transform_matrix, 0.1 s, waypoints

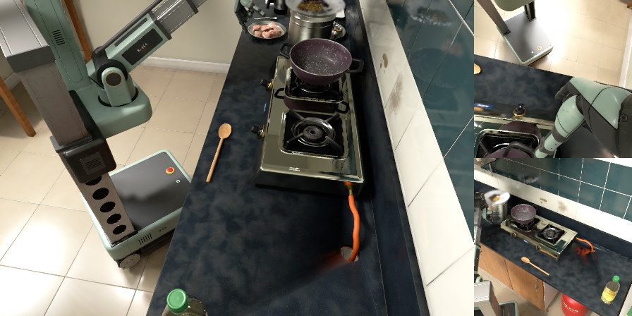R 609 -174 1120, 27 -68 -68, -25 63 -73, 71, tips 15 -12 123, 15 104 124, 6 43 74, -10 41 66. Camera -180 -1164 1698, 39 55 -74, 81 -58 0
matrix: -0.928 -0.254 0.273 0.609 -0.373 0.633 -0.678 -0.174 -0.001 -0.731 -0.682 1.120; gripper: 0.071; thumb: 0.015 -0.012 0.123; index: 0.015 0.104 0.124; middle: 0.006 0.043 0.074; ring: -0.010 0.041 0.066

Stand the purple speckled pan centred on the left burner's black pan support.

matrix: -0.928 -0.255 0.271 0.609 -0.372 0.640 -0.672 -0.176 -0.002 -0.725 -0.689 1.120; gripper: 0.062; thumb: 0.015 -0.004 0.124; index: 0.015 0.101 0.125; middle: 0.006 0.044 0.074; ring: -0.010 0.040 0.066
